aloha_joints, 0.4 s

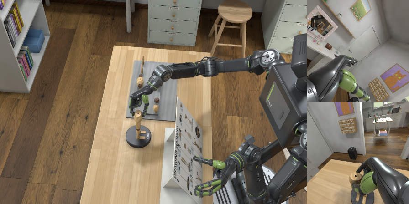R joints 51 31 -31 77 55 -57 49, 674 -176 200, 18 69 -70, 97 -26 0, 19, tips 14 22 124, 15 68 125, 7 45 63, -11 43 56, -22 42 51. L joints 44 26 -10 127 -14 -83 113, 555 304 486, 98 -22 2, -22 -97 -9, 96, tips 15 12 123, 21 -106 124, 4 -106 125, -13 -107 122, -28 -104 102. Torso joints 474. Base. Camera 839 824 1599, -14 -60 -79, -98 20 3
[0.766, 0.448, -0.166, 2.219, -0.238, -1.450, 1.970, 1.00, 0.015, 0.012, 0.123, 0.021, -0.106, 0.124, 0.004, -0.106, 0.125, -0.013, -0.107, 0.122, -0.028, -0.104, 0.102, 0.894, 0.537, -0.533, 1.347, 0.965, -0.992, 0.862, 0.20, 0.014, 0.022, 0.124, 0.015, 0.068, 0.125, 0.007, 0.045, 0.063, -0.011, 0.043, 0.056, -0.022, 0.042, 0.051, 0.474, 0.000, 0.000, 0.000]

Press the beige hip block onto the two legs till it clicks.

[0.767, 0.447, -0.167, 2.213, -0.239, -1.446, 1.971, 1.00, 0.015, 0.012, 0.123, 0.021, -0.106, 0.124, 0.004, -0.106, 0.125, -0.013, -0.107, 0.122, -0.028, -0.104, 0.102, 0.882, 0.529, -0.535, 1.328, 0.962, -0.970, 0.847, 0.04, 0.018, 0.060, 0.110, 0.021, 0.032, 0.110, 0.007, 0.045, 0.063, -0.011, 0.043, 0.056, -0.021, 0.042, 0.052, 0.474, 0.000, 0.000, 0.000]
